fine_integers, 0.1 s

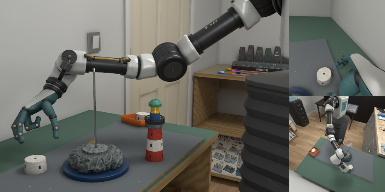R 602 -447 935, 10 49 -87, 98 -20 0, 76, tips 15 1 125, 23 92 125, 7 92 125, -10 40 66, -21 39 59. Base. Camera 909 494 1268, -56 -80 -22, -82 57 1
60172,-44714,93545,-21334,-17426,-5643,7606,1517,103,12466,2334,9213,12536,663,9206,12506,-971,4026,6596,-2113,3939,5908,0,0,0

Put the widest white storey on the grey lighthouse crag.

60187,-44589,93597,-21340,-17441,-5671,7644,1433,74,12454,2334,9231,12534,659,9298,12583,-978,4013,6558,-2106,3981,5923,505,-1826,414
